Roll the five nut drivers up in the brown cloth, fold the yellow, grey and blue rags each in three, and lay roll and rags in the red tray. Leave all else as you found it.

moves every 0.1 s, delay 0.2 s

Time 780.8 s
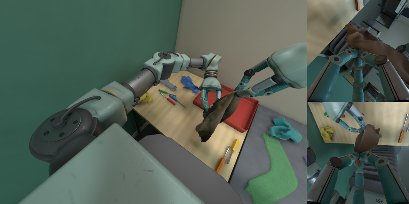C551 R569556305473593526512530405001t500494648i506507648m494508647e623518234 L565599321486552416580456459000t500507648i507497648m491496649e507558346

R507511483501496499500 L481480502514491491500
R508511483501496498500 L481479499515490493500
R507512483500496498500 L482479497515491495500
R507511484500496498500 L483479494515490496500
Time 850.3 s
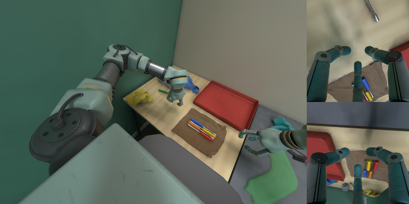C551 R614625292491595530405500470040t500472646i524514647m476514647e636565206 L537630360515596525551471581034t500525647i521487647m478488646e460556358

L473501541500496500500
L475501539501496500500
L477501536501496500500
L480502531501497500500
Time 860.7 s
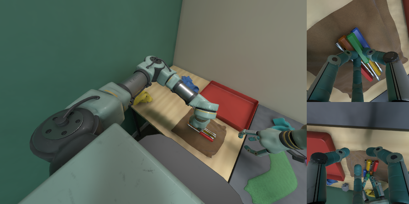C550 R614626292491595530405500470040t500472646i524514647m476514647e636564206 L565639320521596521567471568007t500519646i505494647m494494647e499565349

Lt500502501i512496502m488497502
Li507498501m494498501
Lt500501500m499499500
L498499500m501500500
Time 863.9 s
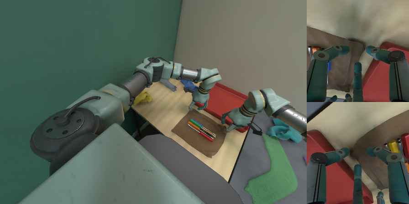C551 R606636315500600500402500522040t500472646i524514647m476514647e622566246 L569636351500600501493499600040t500528647i524486646m476486647e499565349

L499499499500500500500
L499499499
hold
hold
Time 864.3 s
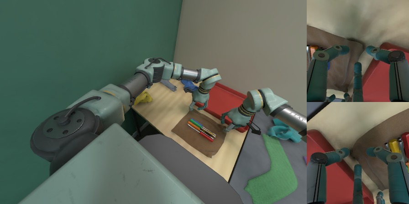C551 R606636316500600499403500522040t500472646i524514647m476514647e621566248 L569637351500600501492499600040t500528647i524486646m476486647e499566349

hold
R500498498
L499498498
hold
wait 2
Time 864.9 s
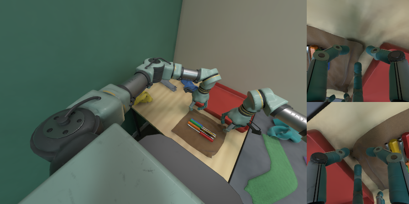C551 R607636316500600500403500522040t500472646i524514647m476514647e621566247 L569637351499600500492499600040t500528647i524486646m476486647e499566349

R500502499 L499502500
R501506499 L500506500
R501510499 L500510500
R501512499 L500511500
R501512499 L499511501
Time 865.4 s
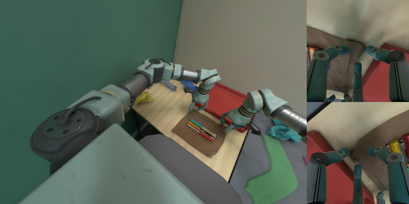C551 R607637316500600500403500522040t500472646i524514647m476514647e621567247 L569638351499600500492499600040t500528647i524486646m476486647e499567348

R501512499 L499511500
R500511500 L499510500
R499509499 L499509499
R499506499
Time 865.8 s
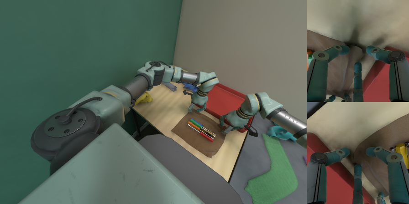C551 R607642316500600499403500522040t500472646i524514647m476514647e620570247 L569642351499600500492500600040t500528647i524486646m476486647e500569348

L499502499
hold
Lm500499500
hold
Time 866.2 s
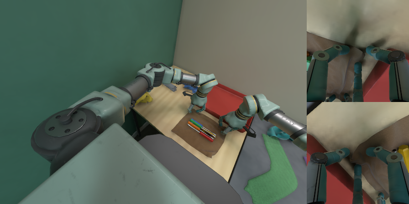C551 R608644316500600500403500522040t500472646i524514646m476514646e620571248 L569644352500600501492499600040t500528647i524486646m476487646e500571347

hold
Rt500504500i496498500m504498500 L499500498t500495500i496502500m504502500
R499500498
Rt500504500i496498500 L499500497t500495500i496502500
R498500498t500504500i496498500m503498500 L498500497t500495500i496502500m504502500
Rt500504500i496498500m503498500 L498500497t500495500i496502500
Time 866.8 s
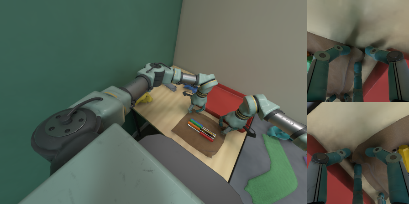C551 R608644316500600500403500522035t500475646i522513646m478513646e620571248 L569644351500600500492500600034t500524647i522487646m478488646e500571347

R498500498t500504500i496498500 L498500497t500495500m503502500
Rt500504500i496498500m503498500 L499500497t500495500i496502500m504502500
Rt500504500i496498500m503498500 L498500497t500495500
R499500498t500504500i496498500m503498500 L498500497t500495500i497502500m504502500
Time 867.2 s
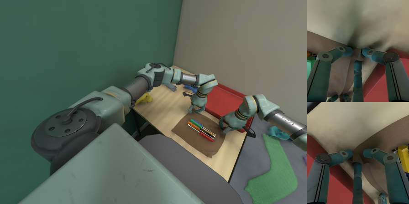C551 R607644316500600500402500522026t500479646i518510646m481511646e620571248 L569644351500600501492499600025t500519647i518490646m481490646e500571347

Rt500504500i496498500m504498500 L498500497t500495500i496502500m504502500
R499500497t500504500i496498500 Lt500495500m504502500
Rt500504500i496498500m504498500 Lt500495500i496502500m505502500
Rt500504500i496498500m504497500 Lt500495500i496502500m505502500
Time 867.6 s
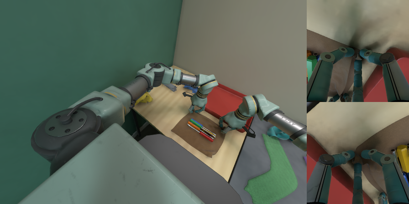C551 R607644316500600500402500522019t500484646i514508646m482510647e620571248 L569644350500600501492499600016t500513647i515492646m483491647e500571348

Rt500504500i496497500m501499500 Lt500495500i496502500m501500499
Rt500505500i496497500 Lt500495500i496502500
Rt500505500i496497500m500499499 Lt500495500i496503500
Rt500505500i495497500 Lt500494500i496503500
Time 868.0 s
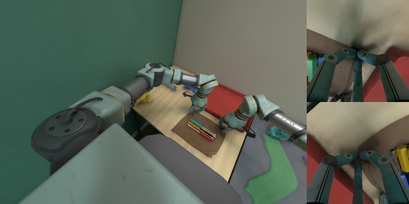C551 R607644316500600500402500522012t500489647i510506647m484510647e620571248 L569644350500600501492499600008t500507647i511494647m485492647e500571348

Rt500506500i495497500 Lt500495499i497502499
Rt500507499i499499499 Lt500494497i494505497m506503498
Rt500505497i495496497m503498499 Lt500490494i489508493m511506495
R499502499t500509495i490492494m509495497 Lt500488493i485510491m514508494
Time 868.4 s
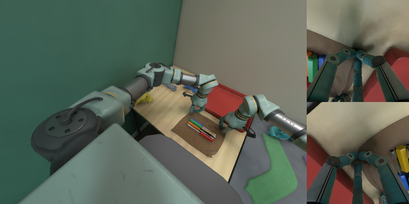C551 R607644316500600500403500522008t500491648i507505648m484509647e620571248 L569644350500600501492499600006t500504648i509493648m484491646e500571348

Rt500512493i485489491m513492494 Lt500488493i486510491
Rt500513493i484489491m512493494
hold
Rt500513493
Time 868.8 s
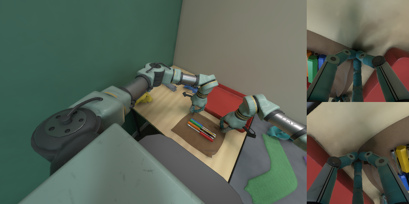C551 R607644316500600500403500522004t500493648i507506647m488507645e620571248 L569644350500600501492499600002t500503647i507493647m489492645e500571348

hold
hold
hold
hold
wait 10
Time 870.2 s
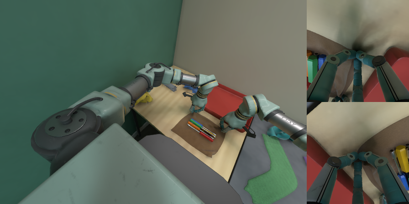C550 R607644316500600500403500522003t500493648i507506648m489507645e620571248 L569644350500600501492499600002t500503647i507493647m489493645e500571348

hold
hold
hold
hold
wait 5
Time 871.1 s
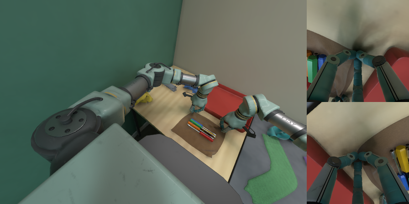C551 R607644316500600500403500522003t500493648i507506648m489507645e620571248 L569644350500600501492499600002t500503647i507493647m489493645e500571348

hold
hold
hold
hold
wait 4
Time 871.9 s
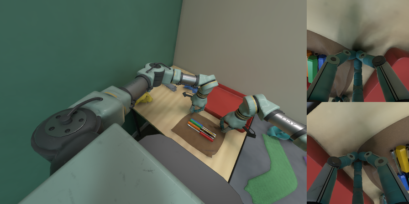C550 R607644316500600500403500522003t500493648i507506648m489506645e620571248 L569644350500600501492499600001t500503647i506492647m488494646e500571348

hold
hold
hold
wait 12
R499501500 L499500498
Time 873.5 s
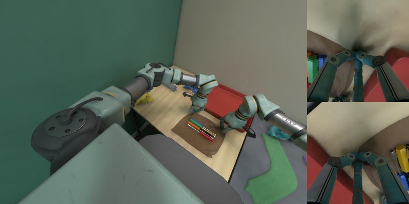C550 R607644316500600500403500522003t500493648i507506648m489506645e620571248 L569644350500600501492499600001t500503647i505492646m488495645e500571348

R498501500 L500500498
R498501501
R498500501 L501499497
R498500501 L501499497
R498500501 L502499497
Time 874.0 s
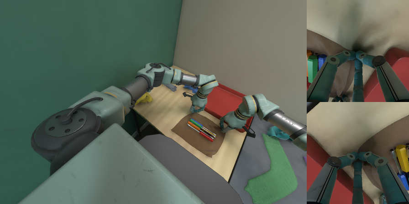C551 R607644316500600500403500522003t500493648i507505648m489506645e620571248 L569644350499600501492499600001t500503647i505492646m488495645e500571348

Ri485490490
hold
hold
hold
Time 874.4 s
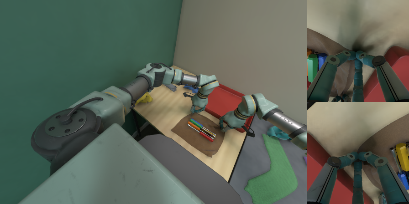C551 R606644316500600500403500522003t500493648i506505647m489506645e619571249 L570644349499600501492499600001t500503647i505492646m488495645e501571347

hold
R498498498 L499496498
R498495498 L499494498
R498492497 L498492498
R498491496501500500500 L498491498499501499500
R497490495502496502500 L496491497498504498500
R497491495504493503500 L496491498497507496500
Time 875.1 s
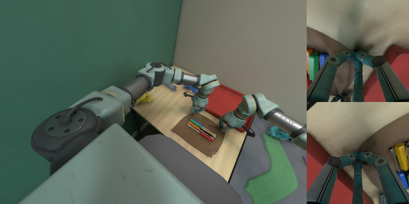C551 R606643316500600500403500522003t500493648i506506647m489506645e620570248 L570643349500600501492499600000t500503647i505491646m489496645e500570347

R497492495505490504500 L495492498496509495500
R498493495505490504500 L496493498496510495500
R498495497503493503500 L497495498497508496500
L498497499499504498500
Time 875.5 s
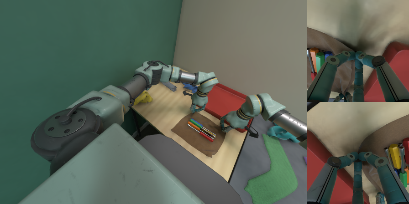C551 R605640315497600503401496516003t500493648i506506647m489506645e622570245 L569640348503600497499503600000t500502647i505491646m490498644e497569349

hold
hold
L499499499
hold
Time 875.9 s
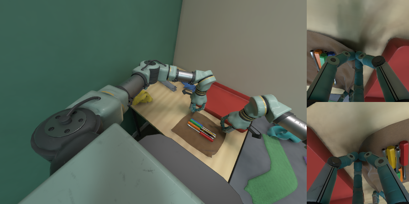C551 R605639314494600506401493509003t500493648i506506647m489506645e623570243 L568639348506600495506505600000t500502647i505491646m490498644e494570350

hold
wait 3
R498496497503494502500 L498496498499505498500
R497494496505488503500 L496494497497511495500
R497492494507484504500 L495492496496516493500
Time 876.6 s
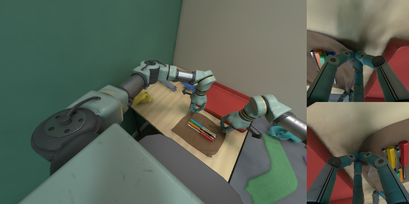C551 R605639314494600506401493509003t500493648i506506647m489506645e623570243 L568639348506600495506505600000t500502647i505490647m490498644e494570350

R497492494508483504500 L494492496496518492500
R497493494509482504500 L495492495497518491500
R497494494510482504500 L494493496497517490500
R497494494510482503500 L495494496498517490500
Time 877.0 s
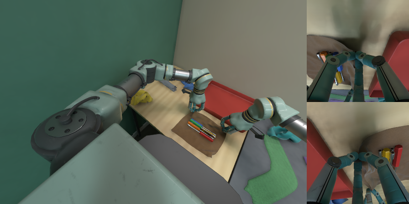C551 R604637313488599511401489492003t500493648i506506647m489506645e626570238 L567637347512599489523508597000t500502647i505490647m490498644e490570352

R496494495510482502500 L495494496498517490500
R496495495510482501500 L496494496499517490500
R497495495510482501500 L495495496499517490500
R498495495510482501500 L495495497499517490500
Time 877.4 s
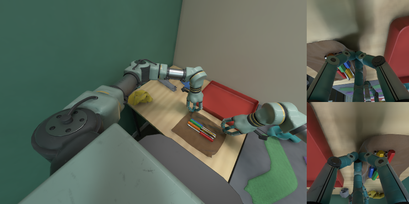C551 R603635311481596520406488468003t500493648i506506647m489506645e629571231 L566635345521596483544506590000t500502647i505491647m490497644e483571353

R497495495510482502500 L495495496499517491500
R497495495510482502500 L495495496499517491500
R497495495510482501500 L496495496499517491500
R497495495510482499500 L496496497500517490500
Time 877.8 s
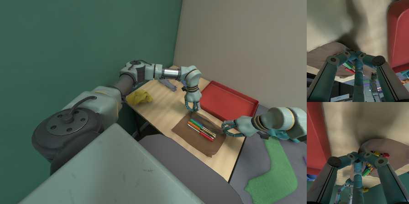C551 R602634310474593526416492447003t500493648i506506647m489506645e630572226 L565634344528593476562501578000t500502647i505491647m490497644e478572354

R496496495509482497500 L495497496502517491500
R496497495509482496500 L495497496504517491500
R496497495509482495500 L494498495505517492500
R496498495509482495500 L495497496506517492500
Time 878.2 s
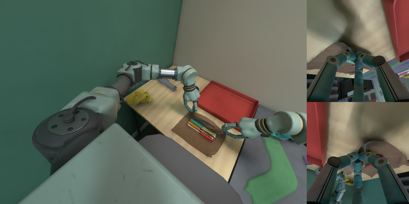C551 R600633309468590531430500428003t500493648i506506647m489506645e631573221 L564633343533589470577492563000t500502647i505491647m490497644e474574355

R496498496509482495500 L495497495506517492500
R496498495508482495500 L495497496505517492500
R496497495509482495500 L495497496505517492500
R496497495509482495500 L496497496505517492500
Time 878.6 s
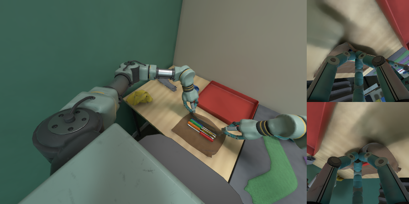C551 R599632308466588533448512415003t500493648i506506647m489506645e632573219 L562632341535588469588480544000t500502647i505490647m490497644e471574355

R497497495509482495500 L496497495505517492500
R496497495509482495500 L495498495505517492500
R496497495509482495500 L495498496505517492500
R496497496508483495500 L495497496505515493500
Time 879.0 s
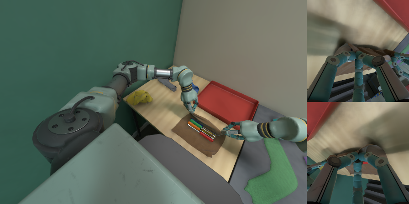C551 R598632306464586535470525408003t500493648i506506647m489506645e633573217 L561631340537587467592469523000t500502647i505491647m490497644e469574355

R497497496507486495500 L496497497505513494500
R498497497505491497500 L497498498503509496500
R499498498
L499499499
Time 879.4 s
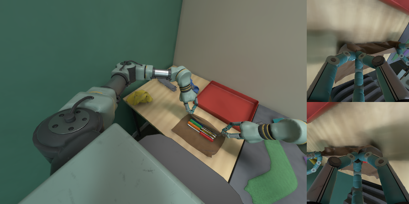C551 R597631305462585536491535407003t500493648i506506647m488505645e633573215 L560631339538585465592460503000t500502647i505491646m490497644e467574355

hold
hold
hold
hold
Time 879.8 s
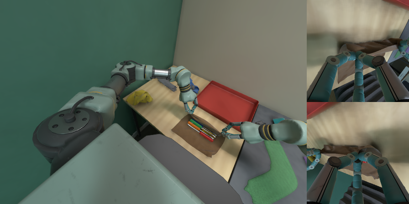C551 R597631305461585537495538407003t500493648i506506647m488505645e633573214 L559631339538585464591459499000t500502647i505491646m490498644e467574355

hold
hold
hold
hold
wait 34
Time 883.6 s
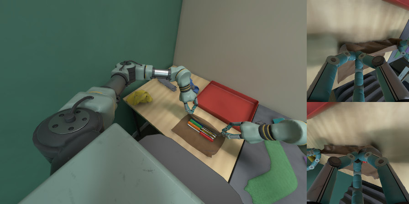C551 R597631305461585537495538407003t500493648i506506647m488505645e633573214 L559631339538585464591459499000t500502647i505491646m490498644e467574355

hold
hold
hold
hold
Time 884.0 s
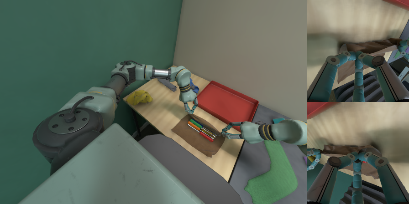C551 R597631305461585537495538407003t500493648i506506647m488505645e633573214 L559631339538585464591459499000t500502646i505491646m490498644e467574355

hold
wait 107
R499499498502494498500 L498499498503505497500
R498499497505489496500 L497499497505510495500
R497499496507485494500 L496499496506514493500
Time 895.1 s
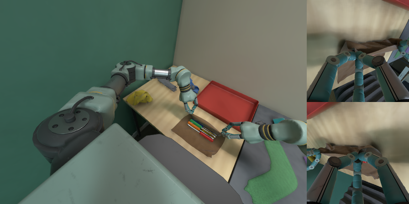C551 R597631305461585537495538407003t500493648i506506647m488505645e633573214 L559631339538585464591459499000t500502647i504491646m490498644e467574355

R496499495508484493500 L496499496507515493500
R496500495509483493500 L496500496507516492500
R497500495509483493500 L496500497507516492500
R497500495509483493500 L495500497507516492500
